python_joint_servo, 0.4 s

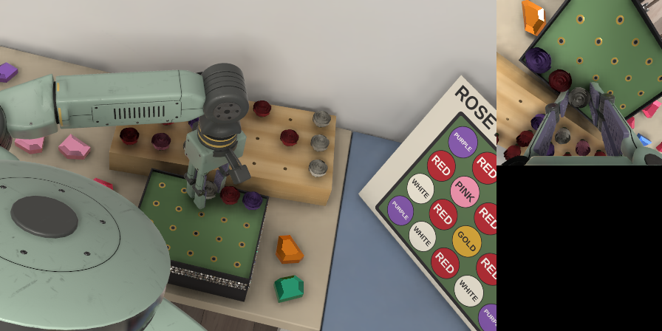R joints -76 107 75 122 67 93 64, 602 72 94, 0 0 -100, -92 39 0, 35. Torso joints 534. Base. Camera -137 -300 1261, 56 23 -79, 54 -83 13
arm.servo_j([-1.319, 1.873, 1.310, 2.127, 1.177, 1.628, 1.118])
arm.gripper.move(0.035)
torso.move(0.534)
base.move(0.000, 0.000, 0.000)

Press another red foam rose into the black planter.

arm.servo_j([-1.321, 1.875, 1.302, 2.125, 1.171, 1.631, 1.119])
arm.gripper.move(0.042)
